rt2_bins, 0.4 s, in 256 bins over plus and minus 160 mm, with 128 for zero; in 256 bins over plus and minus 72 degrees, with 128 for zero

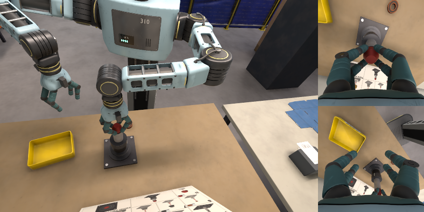R 397 -211 1080, 0 1 -100, -92 40 0, 60, tips 19 -38 131, 19 38 131, -19 38 131, -19 -39 131. L 453 1 1041, 0 0 -100, -59 80 0, 10, tips 19 13 130, 19 -14 130, -19 -13 130, -19 14 130. Base. Camera 784 144 1544, -69 0 -73, -12 99 11

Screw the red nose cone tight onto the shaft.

0 128 128 128 128 128 128 117 128 128 128 128 128 128 128 128 128 128 128 128 128 128 127 128 128 132 218 129 137 131 128 114 133 128 115 132 128 142 133 128 128 128
